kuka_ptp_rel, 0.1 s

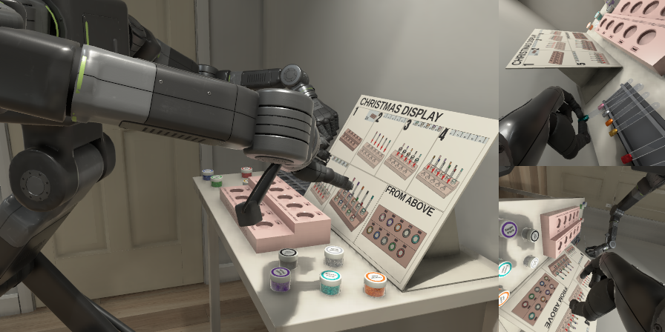R joints 80 62 -95 87 -22 48 19, 532 -215 179, 71 50 -49, -58 82 0, 27, tips 15 18 124, 15 76 125, 6 43 74, -10 40 66, -22 39 60. L joints 45 56 -42 87 87 -56 -57, 544 315 108, 30 7 -95, -42 91 -7, 0, tips 18 -36 106, 19 -56 108, 7 -45 63, -10 -42 57, -22 -42 51. Torso joints 304. Base. Camera 488 -840 367, -13 96 -26, 99 13 0

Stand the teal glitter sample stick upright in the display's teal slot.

R: GRIP(27.2)
L: PTP_REL {A1 -0.28, A2 0.17, A3 -0.64, A4 5.56, A5 -7.33, A6 1.88, A7 6.17}
L: GRIP(0.5)
